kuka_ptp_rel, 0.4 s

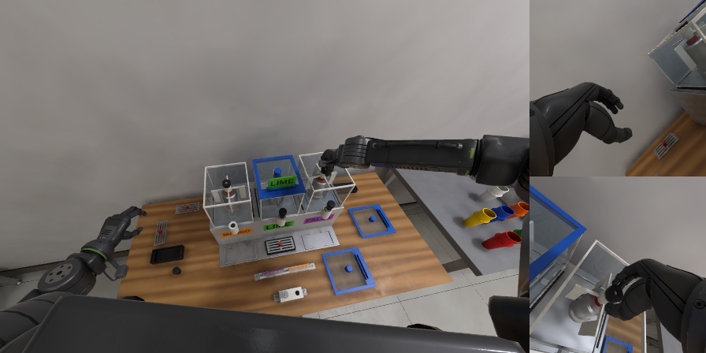R joints 98 44 -123 103 48 -46 78, 567 -182 349, 0 0 -100, 100 8 0, 32, tips 12 19 104, 20 62 106, 6 64 106, -8 33 49, -18 33 44. L joints -62 40 30 124 140 3 -92, 333 414 316, 56 0 -83, -83 1 -56, 34, tips 13 -16 105, 20 -62 105, 5 -63 105, -8 -34 55, -18 -33 50. Torso joints 911. Base. Head 5 52. Camera 127 5 848, 62 5 -79, 8 -100 0

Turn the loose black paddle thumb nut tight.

R: PTP_REL {A1 -1.70, A2 1.60, A3 1.29, A4 -9.70, A5 46.75, A6 12.81, A7 -72.27}
R: GRIP(33.4)
R: SET_index({index_x 0.1, index_y -1.1, index_z 0.0})
R: SET_middle({middle_x 0.0, middle_y -1.4, middle_z 0.0})
R: SET_ring({ring_x 0.5, ring_y -0.5, ring_z 2.5})
R: SET_little({little_x -0.2, little_y 0.1, little_z 1.1})
L: PTP_REL {A1 0.18, A2 -0.16, A3 -0.27, A4 0.00, A5 -0.17, A6 0.05, A7 -0.14}
L: GRIP(34.7)
SET_torso({t1 1.4})
